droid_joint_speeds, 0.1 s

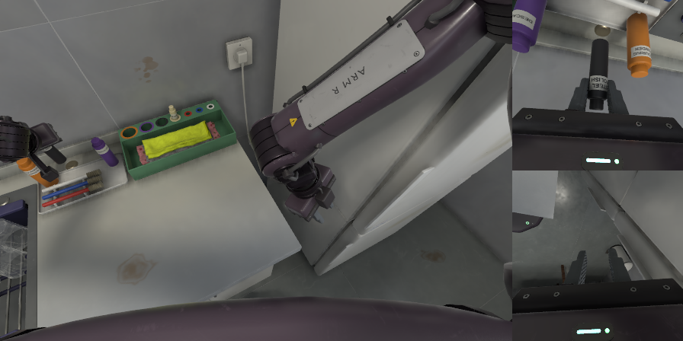R joints 121 3 -139 116 -64 21 -41, 362 -171 128, -8 -47 -88, 75 -61 26, 32. L joints 71 80 -85 94 -40 -35 125, 577 544 157, 58 40 -71, -57 82 0, 27. Torso joints 758. Base. Camera 127 0 658, 56 -3 -83, -5 -100 0

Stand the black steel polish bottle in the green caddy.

[0.00, 0.00, 0.00, -0.01, 0.00, 0.00, -0.01, 0.71, 0.21, -0.12, 0.26, 0.10, -0.50, 0.01, 0.05, 0.82, 0.000, 0.000, 0.000, 0.00]
